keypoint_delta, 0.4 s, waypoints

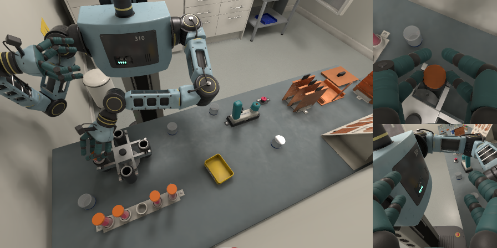R -336 354 480, 90 16 41, 35 29 -89, 85, tips 19 -51 131, 19 51 131, -19 51 131, -19 -51 131. L -311 589 265, -46 71 -53, -74 1 67, 11, tips 19 16 128, 19 -12 127, -19 -23 131, -19 23 131. Base. Camera 1541, 3 82 57, 100 -4 0

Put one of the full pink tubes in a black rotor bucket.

R500500500501501496498499504t500500500i500500499m500500499r500500499 L500494500477500521524500479t500513503i500482504m500492500r500508500
